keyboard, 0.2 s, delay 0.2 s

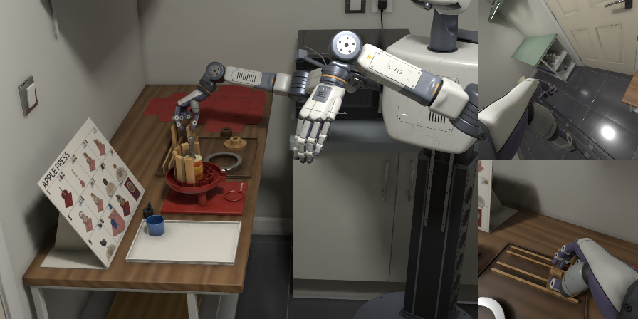R -226 957 2124, -5 90 -43, -99 0 12, 23, tips 15 28 124, 24 66 126, 6 66 125, -10 40 66, -21 39 59. L 139 642 1300, 0 100 0, 59 0 81, 96, tips 15 12 123, 21 -106 124, 4 -106 125, -13 -107 122, -28 -104 102. Base. Camera 1059, -2 46 89, 100 4 0

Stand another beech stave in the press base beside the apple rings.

R> x10 index 0 -1 0
